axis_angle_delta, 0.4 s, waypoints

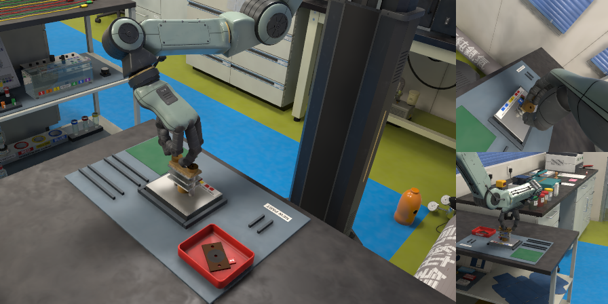R 579 -17 115, 0 0 -100, -22 98 0, 30, tips 19 31 148, 30 81 150, 8 79 150, -13 48 80. Base. Camera 1066 585 641, -61 -57 -56, -71 70 8

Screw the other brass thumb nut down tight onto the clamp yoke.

position: 0.0 0.2 -0.1; rotation: -0.80 0.11 -0.59 0.2; gripper: 1.8; thumb: 0.0 0.6 0.1; index: 0.1 -0.8 0.0; middle: 0.0 -0.7 0.1; ring: 0.0 0.0 0.0
base: 0.0 0.0 0.0
